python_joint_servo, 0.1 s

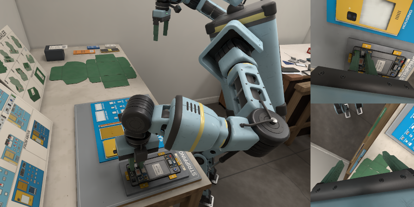R joints 139 0 -85 81 -67 98 -96, 425 77 271, 0 0 -100, 0 100 0, 110. L joints -33 59 69 100 -100 97 -63, 234 666 40, 6 -5 -100, -71 -71 -1, 17. Torso joints 418. Base. Camera 50 990 518, 32 -77 -56, -91 -42 5
right.servo_j([2.431, -0.004, -1.491, 1.413, -1.170, 1.705, -1.681])
right.gripper.move(0.110)
left.servo_j([-0.582, 1.038, 1.207, 1.749, -1.745, 1.686, -1.098])
left.gripper.move(0.017)
torso.move(0.418)
base.move(0.000, 0.000, 0.000)

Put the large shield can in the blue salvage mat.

right.servo_j([2.431, -0.004, -1.491, 1.412, -1.170, 1.705, -1.681])
left.servo_j([-0.581, 1.040, 1.204, 1.746, -1.743, 1.686, -1.099])
left.gripper.move(0.014)
